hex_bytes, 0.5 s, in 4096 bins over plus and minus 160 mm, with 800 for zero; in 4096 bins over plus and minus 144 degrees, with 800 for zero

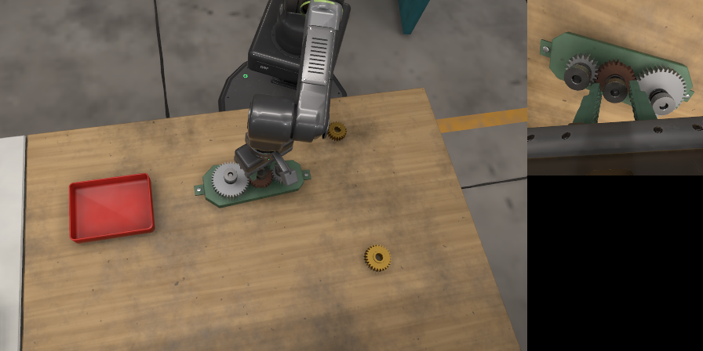R 52 855 362, 0 100 0, -82 0 -57, 35. Base. Camera 929, 6 92 38, 100 -7 0

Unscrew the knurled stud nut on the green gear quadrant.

8028068008027FE880C71800800800
